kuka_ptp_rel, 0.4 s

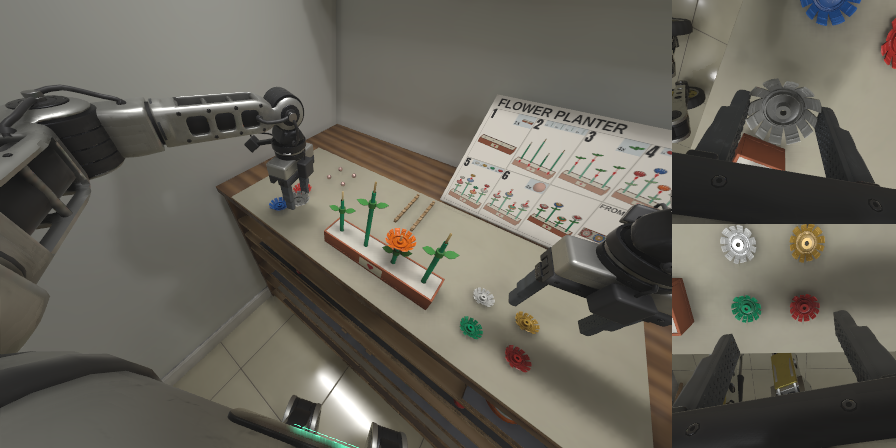R joints 110 69 -112 133 -87 83 75, 321 -250 141, 0 0 -100, -23 -97 0, 79. L joints 87 42 -93 85 -92 84 -58, 508 224 99, 0 0 -100, 98 -19 0, 54. Torso joints 435. Base. Camera 117 20 467, 65 17 -74, 26 -97 0

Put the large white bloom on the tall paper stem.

L: PTP_REL {A1 8.18, A2 -0.64, A3 4.38, A4 0.06, A5 5.21, A6 10.25, A7 1.09}
L: GRIP(52.4)
